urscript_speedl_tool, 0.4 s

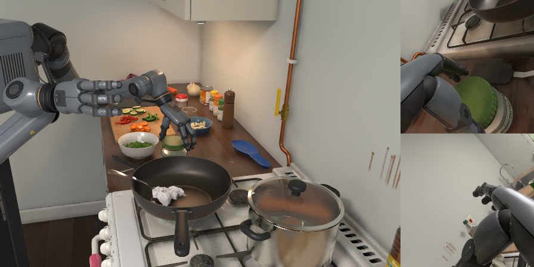R -167 240 773, 94 3 33, 33 -22 -92, 96, tips 17 -37 106, 32 130 106, 6 131 107, -21 131 104. L -69 550 1181, 0 100 0, -86 0 52, 96, tips 17 13 122, 29 -106 123, 6 -107 125, -13 -40 66. Camera 627, 1 40 92, 100 -3 0

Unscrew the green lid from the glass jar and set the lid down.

speedl(in_tool([0.000, 0.000, 0.000, 0.00, 0.00, 0.00]), a=5) # right
rq_move(0) # right
set_thumb([0.000, 0.000, 0.000]) # right
set_index([0.000, 0.000, 0.000]) # right
set_middle([0.000, 0.000, 0.000]) # right
set_ring([0.000, 0.000, 0.000]) # right
speedl(in_tool([0.000, 0.000, 0.000, 0.00, 0.00, 0.00]), a=5) # left
rq_move(16) # left
set_thumb([0.000, -0.015, 0.004]) # left
set_index([-0.002, 0.018, 0.003]) # left
set_middle([0.000, 0.018, 0.000]) # left
set_ring([0.000, 0.000, 0.000]) # left
